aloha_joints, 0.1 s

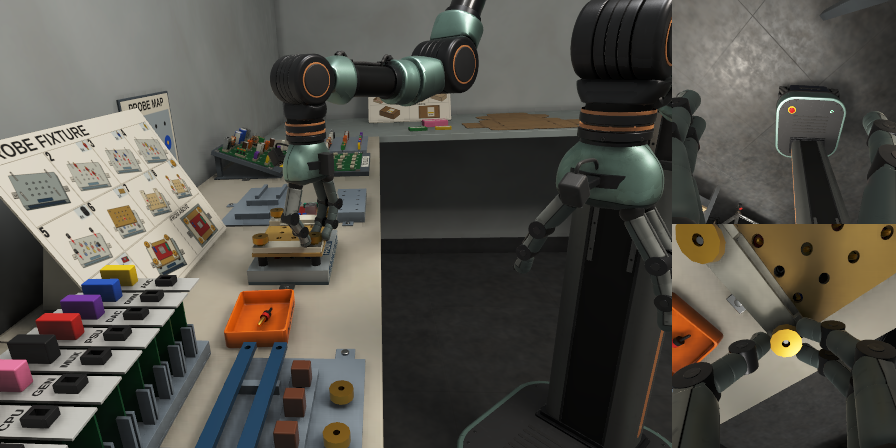R joints 27 -4 69 -3 -95 168, 560 -208 81, 0 0 -100, -97 -23 0, 19, tips 0 -19 145, 12 18 147, -12 17 146. L joints 13 -10 94 -10 -106 89, 484 183 114, 0 0 -100, 0 -100 0, 126, tips 0 75 145, 12 -74 147, -12 -74 147. Torso joints 880. Base. Camera 941 364 348, -56 -75 -35, -79 61 -5
[0.227, -0.166, 1.633, -0.168, -1.858, 1.560, 1.00, 0.000, 0.075, 0.145, 0.012, -0.074, 0.147, -0.012, -0.074, 0.147, 0.467, -0.064, 1.197, -0.059, -1.665, 2.929, 0.15, 0.000, -0.019, 0.145, 0.012, 0.018, 0.147, -0.012, 0.017, 0.146, 0.880, 0.000, 0.000, 0.000]

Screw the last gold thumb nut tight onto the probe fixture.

[0.227, -0.166, 1.633, -0.168, -1.858, 1.560, 1.00, 0.000, 0.075, 0.145, 0.012, -0.074, 0.147, -0.012, -0.074, 0.147, 0.466, -0.064, 1.198, -0.059, -1.666, 2.825, 0.19, 0.000, -0.021, 0.145, 0.012, 0.020, 0.147, -0.012, 0.019, 0.146, 0.880, 0.000, 0.000, 0.000]
